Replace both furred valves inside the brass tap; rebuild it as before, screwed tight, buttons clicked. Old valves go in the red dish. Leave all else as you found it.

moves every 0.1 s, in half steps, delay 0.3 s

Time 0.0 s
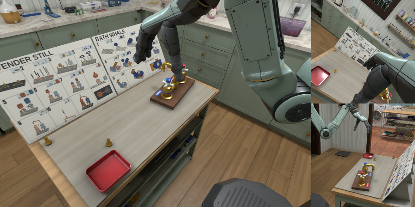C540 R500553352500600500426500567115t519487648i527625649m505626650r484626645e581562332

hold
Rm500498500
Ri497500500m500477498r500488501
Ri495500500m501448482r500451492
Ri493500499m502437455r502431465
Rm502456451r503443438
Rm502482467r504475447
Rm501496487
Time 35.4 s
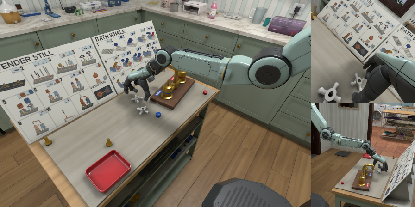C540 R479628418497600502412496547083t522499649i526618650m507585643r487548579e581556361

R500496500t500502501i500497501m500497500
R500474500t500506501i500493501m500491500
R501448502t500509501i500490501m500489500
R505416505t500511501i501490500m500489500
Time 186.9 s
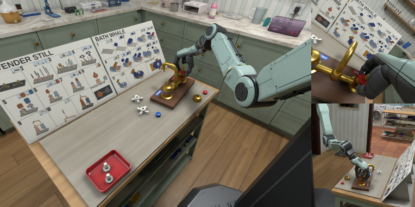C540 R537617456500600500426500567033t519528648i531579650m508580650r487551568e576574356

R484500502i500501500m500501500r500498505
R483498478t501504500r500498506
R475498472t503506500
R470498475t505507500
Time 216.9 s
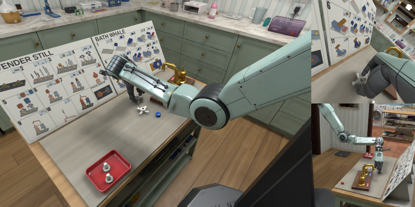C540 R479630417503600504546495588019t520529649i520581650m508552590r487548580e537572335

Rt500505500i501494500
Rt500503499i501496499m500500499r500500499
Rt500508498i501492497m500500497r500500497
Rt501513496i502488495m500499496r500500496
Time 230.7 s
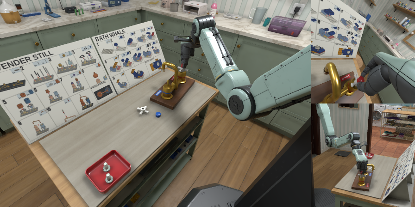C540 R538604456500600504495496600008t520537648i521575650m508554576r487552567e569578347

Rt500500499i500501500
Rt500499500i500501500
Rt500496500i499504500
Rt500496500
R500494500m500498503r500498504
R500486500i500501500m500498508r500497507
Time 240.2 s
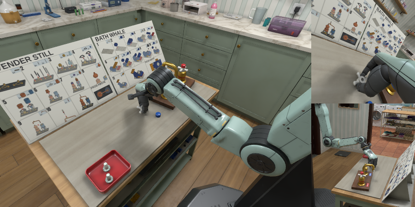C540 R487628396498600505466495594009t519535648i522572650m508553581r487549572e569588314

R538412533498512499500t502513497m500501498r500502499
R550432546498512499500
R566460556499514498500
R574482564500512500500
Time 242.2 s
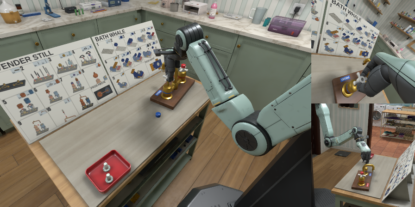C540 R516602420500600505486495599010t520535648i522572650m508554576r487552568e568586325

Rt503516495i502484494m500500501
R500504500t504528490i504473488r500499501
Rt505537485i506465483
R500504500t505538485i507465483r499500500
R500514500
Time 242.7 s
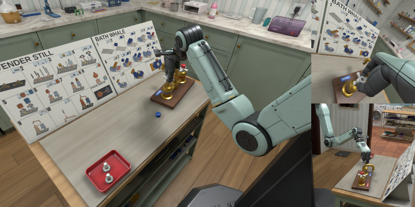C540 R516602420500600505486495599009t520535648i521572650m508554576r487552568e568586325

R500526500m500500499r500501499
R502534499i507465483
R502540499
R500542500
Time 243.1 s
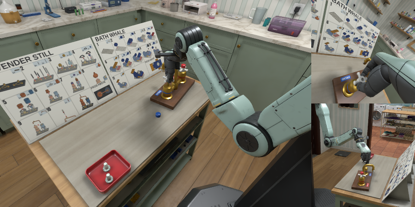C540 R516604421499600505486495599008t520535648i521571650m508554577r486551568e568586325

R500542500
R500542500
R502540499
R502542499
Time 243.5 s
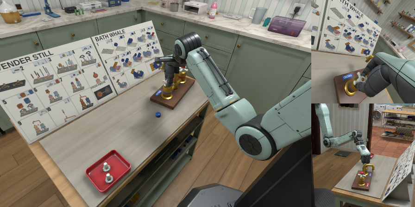C540 R516609420499600505486495599008t520536648i521571650m508554576r486552568e569586323

R500540500
R500524500
R500510500
R500508500
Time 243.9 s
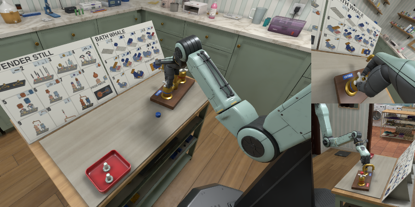C540 R516610420498600507486493599008t520536648i521571650m508554576r486552568e570587322

R502508499
hold
hold
R500504500t502520494i504481493
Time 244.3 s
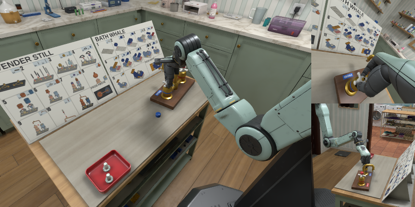C540 R516610420499600505486495599008t520536648i521571650m508554576r486552568e570587322

R500498500t500501500i500499500
Rt500499500i499500500
Ri499500500
Rt500500499i500500499
Ri500501499
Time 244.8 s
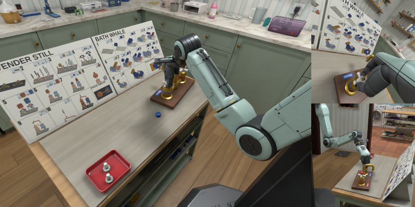C540 R516610420500600505486495599010t520535648i522572650m508554576r486552568e569587323

Rt500496500i499505500m500500501r500500501
R502496499t500493500i499511500m500500502r500498505
R502488499t500490500i499512500m500499508r500497508
R500476500t500490500i499511500m500499505r500497508
R497458497t500495500m500500507r500499506
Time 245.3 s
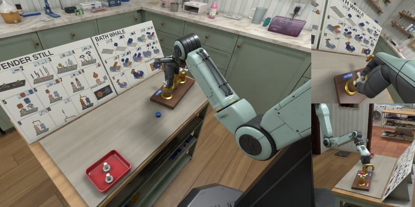C540 R516610420500600505486495599014t520532648i521576650m508554576r486552568e569587323

R494446487m500500507
R485448461r500500502
R475462434498500501500
R469484413
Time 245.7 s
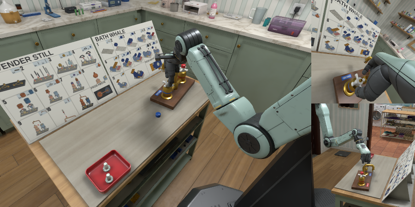C540 R516604420499600505486495599031t519521648i519589650m508553583r487548577e568586324

R465506406m500500501
R468538416
R475566432
R483586455
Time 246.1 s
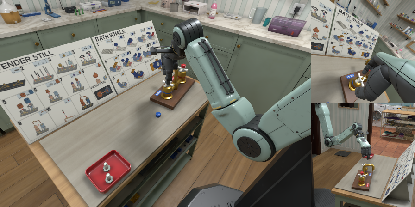C540 R511596407499600505486495599032t519521648i519590650m508553589r487548579e567587320

R490592474498500501500
R495576489498500501500
R499554496
R499528498
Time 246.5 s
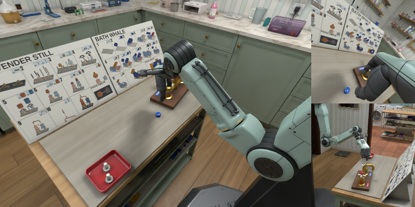C540 R505609392500600505486495599032t519521648i519590650m508553589r487548579e574589310

hold
R500500500
hold
R500502500t500501501i500498500
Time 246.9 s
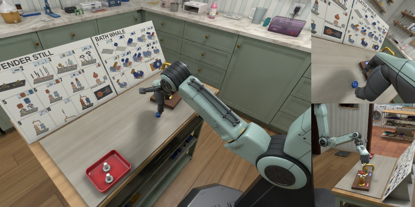C540 R504621391500600504486496599032t519521648i519590650m508553589r487548579e577589307

R502516501t500505501i500495500
R502534501
R502540499t500505500i500495500
R500536500t500505500i501495500
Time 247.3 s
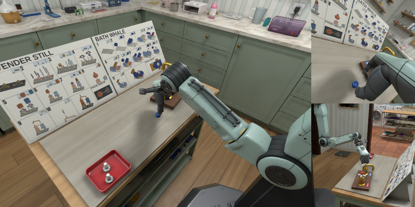C540 R504622391499600504486496599031t519521649i519589650m508553589r487548579e577590307

R500528500t500505500i501495500
R502520499t500505500i501495500
R502512499t500505500i500495500
Rt500506499i500495500
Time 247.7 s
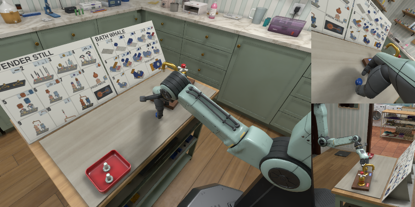C540 R505630391499600504486496599021t520528649i520583650m508553589r487548579e579590305

Rt500506499i500495500
Rt500505500i501495500
Rt500499500i500499500
Rt501504498i501495498m500500499r500500499
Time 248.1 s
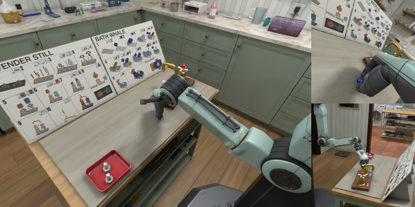C540 R505632391499600504486496599011t520535649i521577650m508553589r487548579e579590305

Rt501509497i501490497m500499496r500500496
Rt501512497i502489497
Rm500500496r500500496
Rt501512497i501489497m500500496r500500497
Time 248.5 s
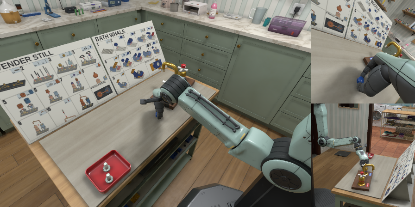C540 R505632391499600504486496599009t520535648i521574650m508553589r487548579e579590305

Ri501489497m500500496r500500497
R500496500m500500496r500501497
R500480500
R500460500m500500496r500501497
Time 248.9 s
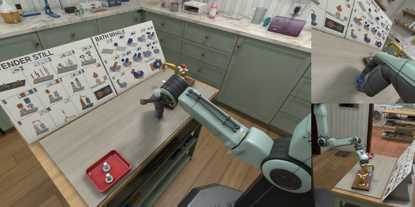C540 R505632391499600504486496599008t519536648i521574650m508552583r487548573e579590305

R501432504
R503408510m500501497r500501497
R507394523
R513394538
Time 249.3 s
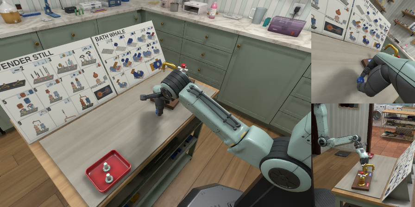C540 R505626391499600504486496599008t519536648i521574650m509553579r486550570e579590305

R521418559t502512497m500501499r500501499
R528448577
R531476589
R532494591
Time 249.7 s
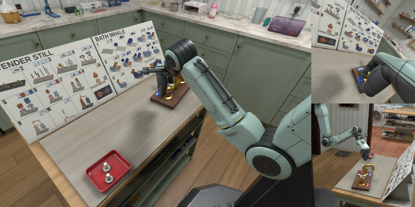C540 R507603397499600504486495599008t519536648i521574650m509554577r486551568e572589312

R526506572
R517508547
R508506523
hold
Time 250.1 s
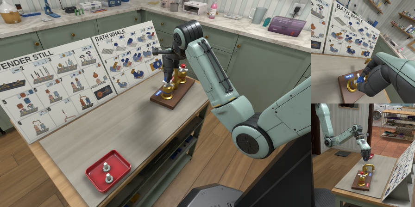C540 R514599416499600503486497599009t519537648i521574650m509554576r486551567e567586323

hold
hold
R499504498
R501508498
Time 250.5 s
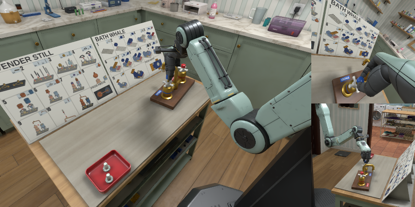C540 R516600420499600504486496599009t520537648i521574650m509554576r486551567e567585327

R501516498
R500520500
R500514500
hold
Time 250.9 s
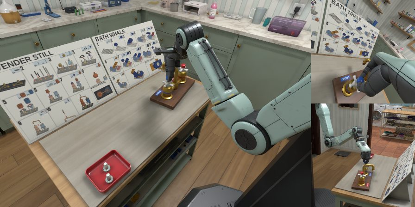C540 R516601420499600504486496599009t520537648i521574650m509554576r486551567e567586326

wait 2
R500502500t501506499i501494499
Rt500499500i500499500
R500502500i500501500
hold
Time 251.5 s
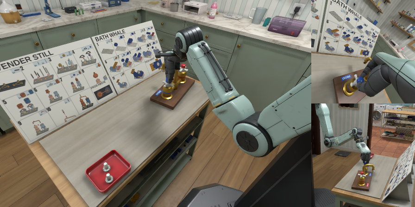C540 R516604420499600504486496599009t520537648i521574650m509554576r486551567e568586325

Rt500500499i500501500
Rt500499500i500501500
Rt500496500i499504499
hold
R500494500i499504500m500498503r500499504
R500486500m500498508r500498506
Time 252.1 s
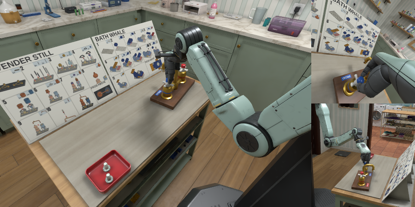C540 R516604420499600504486496599012t519534648i521576650m509554576r486551567e568586325

R500480500m500498509r500499506
R500478500t500500501i500501500m499500506r500499507
R500486500m499501504r500499506
R500494500m500500503r500499505
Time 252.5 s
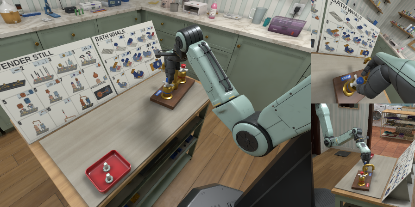C540 R516603420499600504486496599017t519531648i520581650m509552580r487550571e568586325

Rm500500503
Rm500500503
Rt501503500i500499500
Rt500506500i500495500
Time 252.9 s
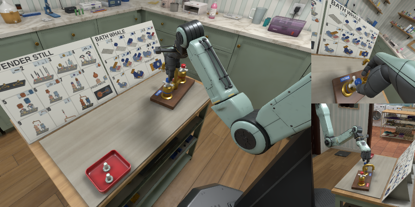C540 R516600420499600504486496599017t519531649i520582650m508552587r487548579e567585326

Rt500506500
Rt500505500i500495500
Rt500505500i501495500
Rt500505500i501495500
Rt500505500i501495500
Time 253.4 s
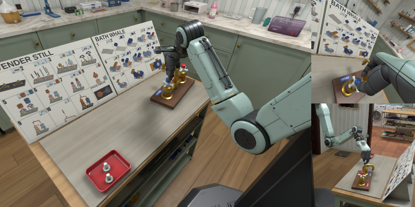C540 R516600420499600504486496599009t519537649i520578650m508552589r487548580e567585326

Rt500505500i500495500
Rt500505500i500495500
Rt500505500i500495500
Rt500505500i501495500
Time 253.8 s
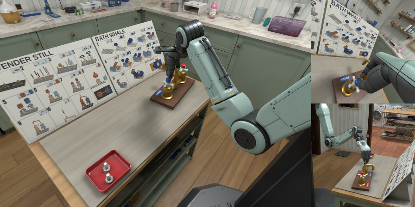C540 R516600420499600504486496599000t520543649i522572650m508552590r487548580e567585326

Ri501495500
R500502500t500505498i501495498
R500510500t502518494i503483494m500500497r500500498
R500520500t502522491i504479491m500499496r500500496
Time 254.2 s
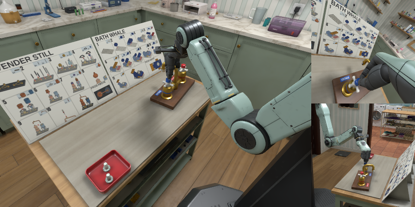C540 R516600420499600504486496599000t520548649i522566651m508552590r487548580e567585326

R500526500t501514496i502487496m500500496
R501536502t500505498i499497499m500500496r500500496
R501546502t501507498i499495498m500500496r500500497
R501552504m500500497r500501497
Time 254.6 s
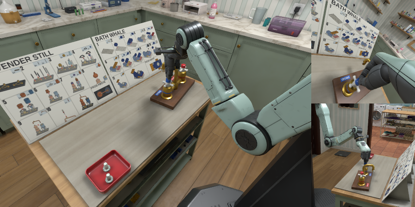C540 R516601420499600505486495599000t519550649i525563650m508552586r487548577e567585326

R502554501m500501500r500501500
R503550503i501494498m500501502r500500502
R503534503
R503512503m500500502
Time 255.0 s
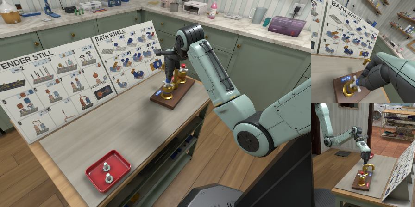C540 R515601420498600505486494599000t518548649i523563650m508552582r487549573e568585325

R503494503
R502478501r500500501
R502476499
Rt502509497i501492497
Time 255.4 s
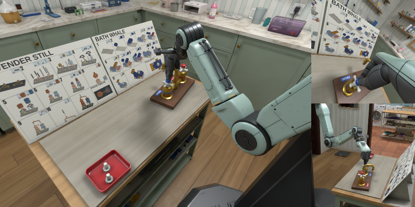C540 R516601420499600504486496599000t519549649i523563650m508553584r487549575e567586326

Rt502510497i501491497
Rt502511497i501490497r500500499
Rt502512496m500500499
R500500500i502489496
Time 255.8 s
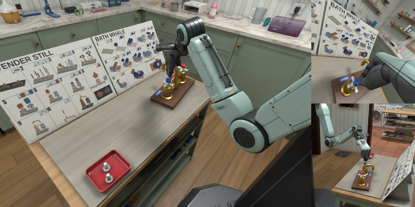C540 R516598420499600504486496599000t519550649i523563650m508553585r487549576e567585327

Rt502508497i501493497m500500496r500500497
Rt501503498i500498499r500501497
Ri500497499m500500499r500501498
Rt501500499i500501500r500500501
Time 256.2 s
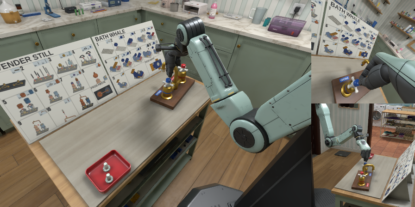C540 R516598420499600504486496599000t518550649i522563650m508553584r487549575e567585327

R500498500t501485502i499516502m500500504r500499504
R500484500t501468501i498531501m500500507r500499506
R499464498t500465500i498532500m500500503r500499506
R505440495i498522498m500500503
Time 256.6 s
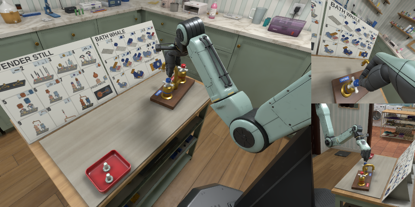C540 R516598420499600504486496599000t518548648i522565650m508553582r487549573e567585327

R511416487t500490499m500500503
R522414473i500503499
R532430458m500500501
R542458444t500501500i500499500
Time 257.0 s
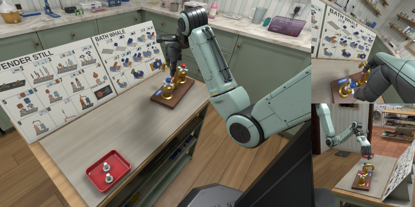C540 R516588419499600504486496599045t519512649i519600650m508553588r487548580e565584330

R552484433
R549500438
R536508452
R521510471
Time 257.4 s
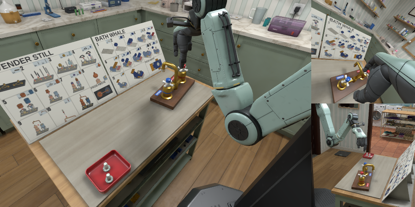C540 R524575409499600505486495599047t519511649i519601650m508552590r487548580e564583331

R509506489
hold
hold
hold
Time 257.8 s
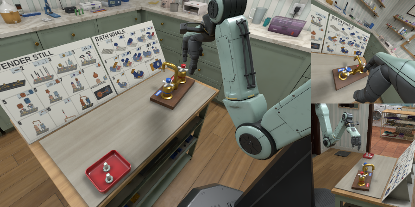C540 R531576400499600505486495599046t519512649i519601650m508552590r487548580e570586323

hold
hold
hold
hold
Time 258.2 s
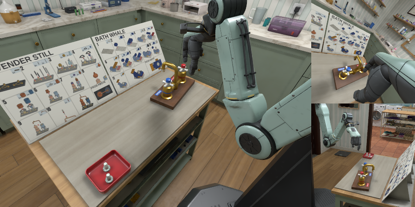C540 R531576400499600504486496599046t519512649i519601650m508552590r487548580e570586323

hold
hold
hold
hold
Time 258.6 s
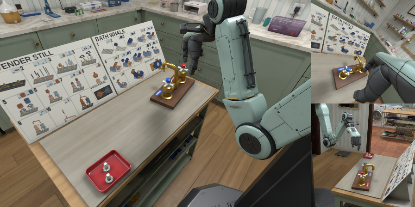C540 R531576400499600504486496599046t519512649i519601650m508552590r487548580e570586323

hold
hold
hold
hold
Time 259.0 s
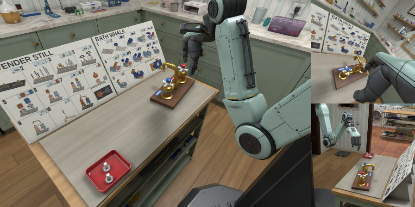C540 R531576400499600504486496599046t519512649i519601650m508552590r487548580e570586323

done
